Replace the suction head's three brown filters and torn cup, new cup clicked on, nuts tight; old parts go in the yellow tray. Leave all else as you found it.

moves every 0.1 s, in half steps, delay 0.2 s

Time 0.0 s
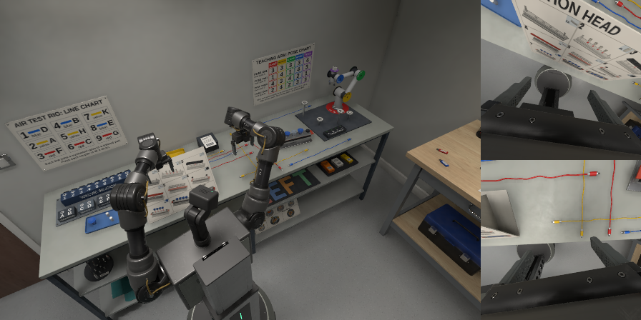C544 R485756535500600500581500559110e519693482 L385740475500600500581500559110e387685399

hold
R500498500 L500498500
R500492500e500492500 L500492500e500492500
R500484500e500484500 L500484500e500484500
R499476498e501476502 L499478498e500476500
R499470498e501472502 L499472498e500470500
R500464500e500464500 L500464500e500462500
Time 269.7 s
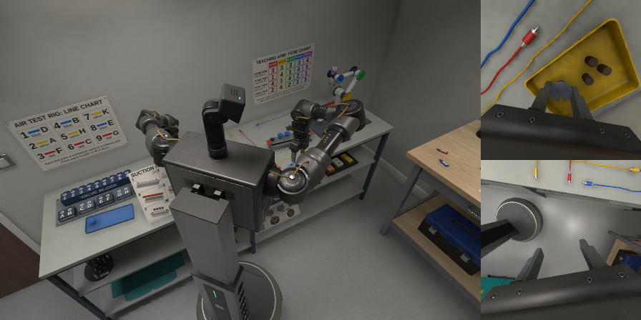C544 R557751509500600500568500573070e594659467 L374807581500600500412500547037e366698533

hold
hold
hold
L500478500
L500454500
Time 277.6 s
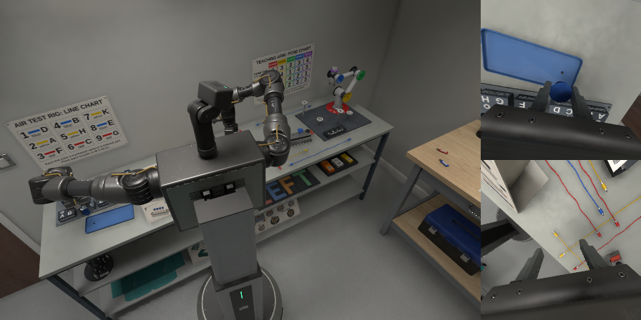C544 R468751545500600500503500600070e524659538 L276786460500600501409500459038e302686415

L569494574498506499500e506492556
L564498570500504500500
L549500551500504500500
R501500498 L532500528
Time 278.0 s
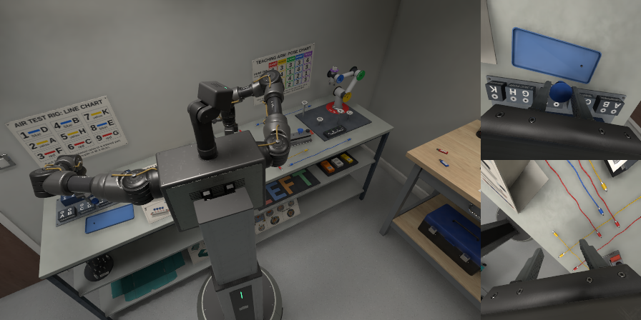C544 R468751546500600500503500600070e524659538 L288781473500600500407500463038e303682420

L514500512
L505500504
L502500501
hold
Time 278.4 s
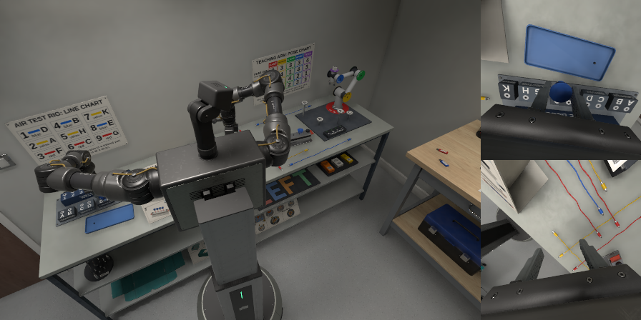C544 R468751545500600500503500600070e524659538 L293781479500600500407500464038e304683426

hold
B500500499
B500500494
B500500486
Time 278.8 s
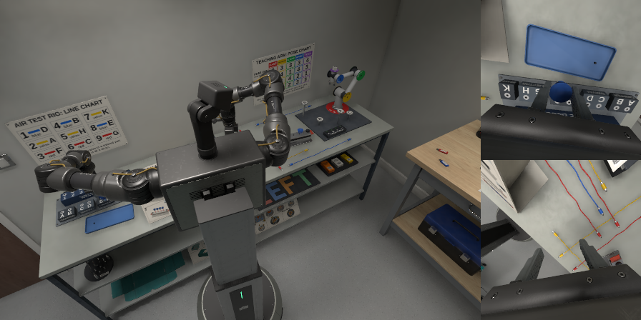C544 R468751546500600500503500600070e524659538 L293781479500600500407500464038e304683426

B500500477
L503498503 B500500470
R504500501 B500500463
L503498502 B500500456
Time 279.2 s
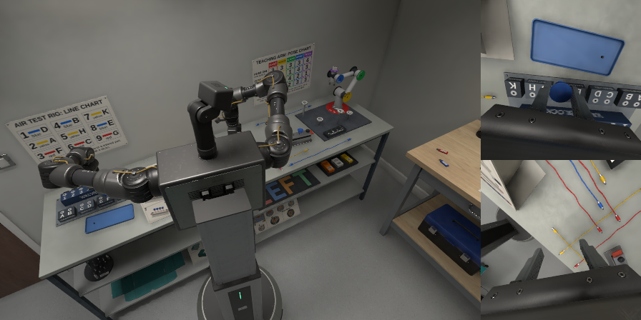C544 R474751545500600500508500600070e529659536 L296781487500600500405500468038e305683432

R503500500 B500500449
B500500443
R503500499 B500500437
L502498501 B500500432
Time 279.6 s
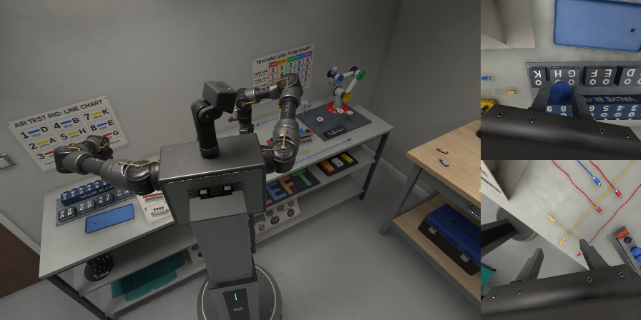C544 R492751543500600500521500598070e544659527 L309781509500600500402500481038e309683451

L504498502 B500500428
R503500499 B500500423
B500500420
B500500417
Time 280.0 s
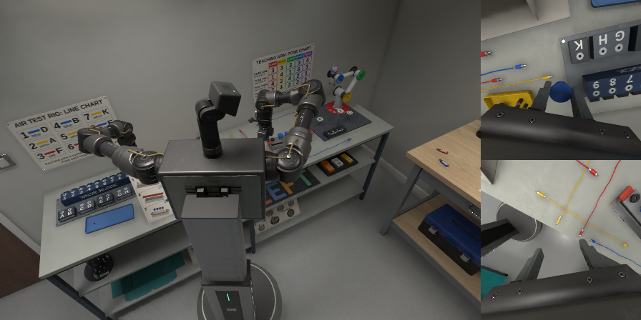C544 R519751534500600500540500592070e565659510 L332781538500600500400500501038e320683481

B500500415
B500500413
B500500413
B500500412
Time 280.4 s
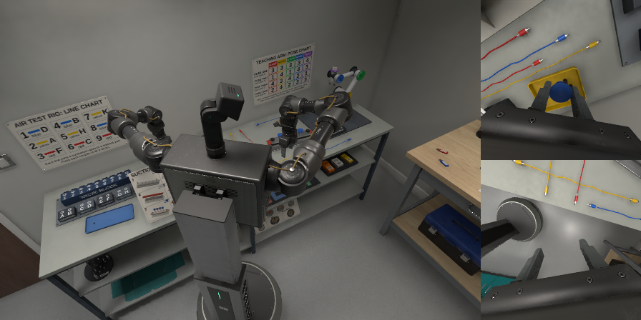C544 R547751517500600500561500579070e586659482 L367781566500600500403500525038e341683513

B500500413
B500500413
B500500415
B500500419
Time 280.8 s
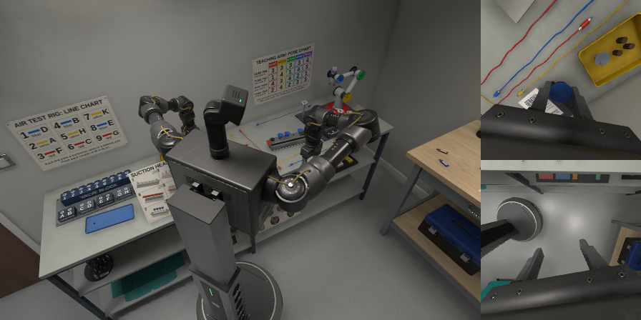C544 R572751493500600500579500562070e601659449 L409781585500600500413500549038e371683541

B500500421
B500500426
B500500430
B500500435
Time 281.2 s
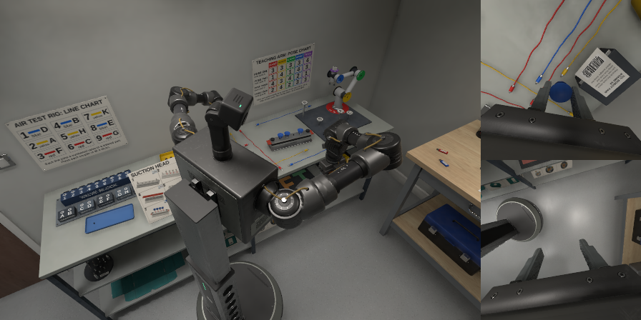C544 R588751465500600500591500541070e606659416 L452781593500600500426500568038e405683559

B500500441
B500500446
R498500501 L497500499 B500500453
B500500459
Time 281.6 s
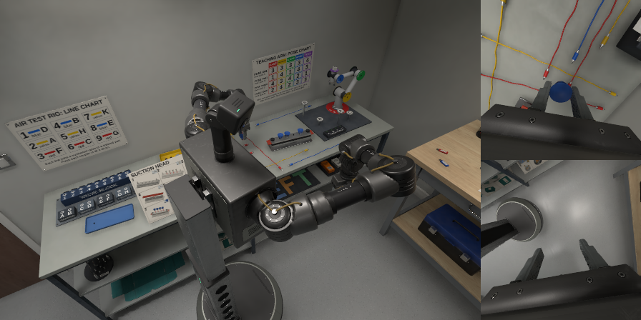C544 R597751441500600500597500524070e605659388 L486781592500600500440500580038e435683567

B500500467
L498500501 B500500475
R498498501 L497500503 B500500482
B500500489
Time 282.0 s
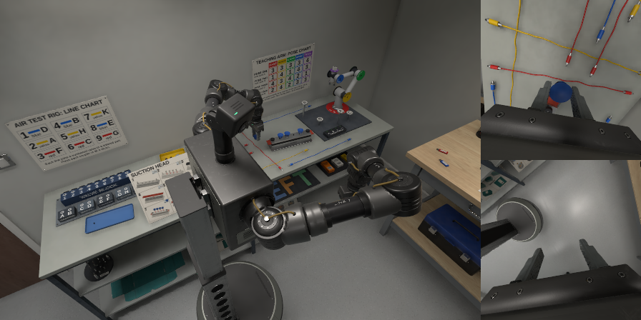C544 R599751426500600500599500513070e601659371 L506781589500600500449500586038e454683570

R500500503 L496500501 B502500496
R500500503 B510500499
B522500499
B535500497
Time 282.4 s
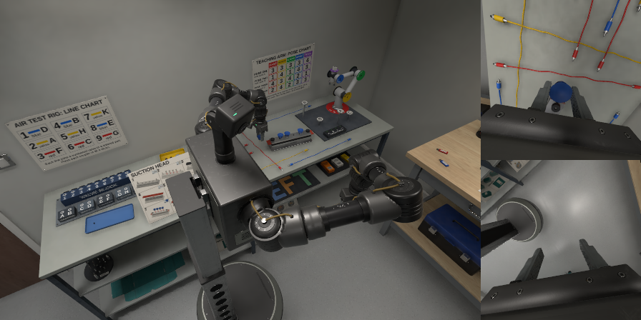C544 R600751423500600500599500510070e600659366 L511780588500600500452500588038e460683570

B547500496
B555500495
B561500495
B563500494
